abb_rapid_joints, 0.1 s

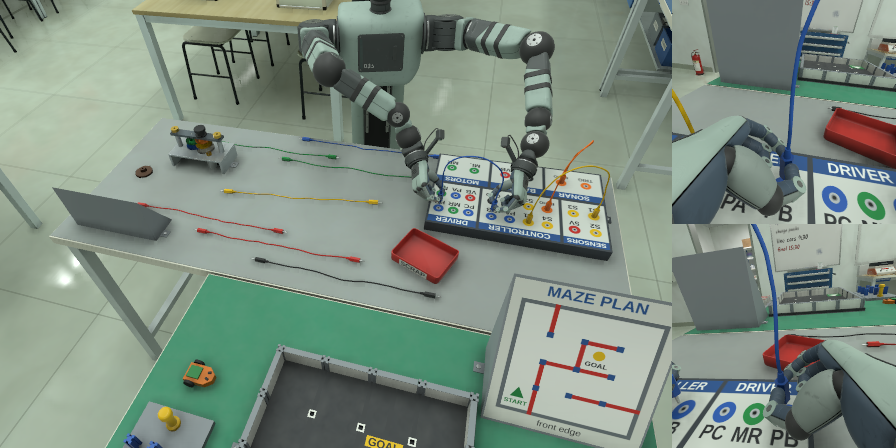R joints 101 -7 58 76 32 43 36, 626 152 75, 44 71 -56, 87 -49 6, 2, tips 15 29 90, 15 49 92, 5 38 53, -9 36 47. L joints 106 51 42 75 -4 -15 -11, 662 274 73, 18 -77 -62, -97 -26 4, 2, tips 16 -28 90, 16 -48 91, 6 -38 53, -9 -36 47. Torso joints 644. Base. Camera 1516 -62 925, -68 -6 -73, -3 100 -5
T_ROB_R: MoveAbsJ [101.0,-7.4,57.9,75.9,31.8,42.6,36.2], vmax, fine, tool0;
T_ROB_R: g_MoveTo 1.8;
T_ROB_R: Set_thumb [15.0,28.8,89.6];
T_ROB_R: Set_index [15.2,48.8,91.7];
T_ROB_R: Set_middle [5.3,37.6,52.6];
T_ROB_R: Set_ring [-8.6,36.1,46.8];
T_ROB_L: MoveAbsJ [106.1,50.6,42.4,74.7,-3.9,-15.1,-10.8], vmax, fine, tool0;
T_ROB_L: g_MoveTo 2.0;
T_ROB_L: Set_thumb [15.9,-28.1,90.2];
T_ROB_L: Set_index [16.5,-48.0,91.1];
T_ROB_L: Set_middle [5.5,-37.5,52.8];
T_ROB_L: Set_ring [-8.6,-36.0,46.5];
Set_torso [643.9];
Set_base [0.0,0.0,0.0];

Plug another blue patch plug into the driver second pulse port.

T_ROB_R: MoveAbsJ [101.0,-7.4,58.0,75.9,31.8,42.5,36.2], vmax, fine, tool0;
T_ROB_R: g_MoveTo 0.0;
T_ROB_R: Set_thumb [15.3,35.8,85.7];
T_ROB_R: Set_index [16.2,41.7,88.5];
T_ROB_R: Set_middle [5.3,37.6,52.5];
T_ROB_R: Set_ring [-8.6,36.1,46.7];
T_ROB_L: MoveAbsJ [106.2,50.5,42.3,74.7,-3.8,-15.2,-10.7], vmax, fine, tool0;
T_ROB_L: g_MoveTo 0.0;
T_ROB_L: Set_thumb [16.7,-36.1,86.3];
T_ROB_L: Set_index [17.4,-40.0,86.8];
T_ROB_L: Set_middle [5.5,-37.5,52.7];
T_ROB_L: Set_ring [-8.7,-36.0,46.5];
Set_base [0.2,-0.2,0.0];
